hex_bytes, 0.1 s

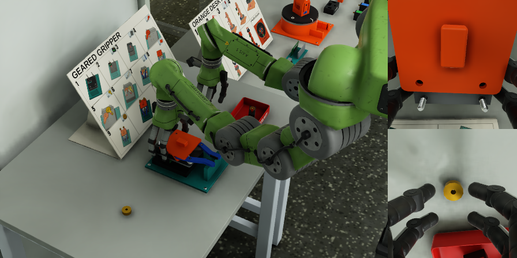R 50 1236 1494, 0 100 0, 56 0 83, 34, tips 18 -25 146, 18 25 147, -18 25 147, -18 -25 146. L -76 1226 1292, 0 100 0, -50 0 -87, 89, tips 18 54 147, 18 -52 147, -18 -51 147, -18 54 147. Base. Camera 2130, 0 67 74, 100 0 0

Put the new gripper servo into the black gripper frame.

800800800800800800BAD8008008008008008008008008008008008007FD80B80E80080080068C80083F8028007B480C8007B580F80084E80C800800800
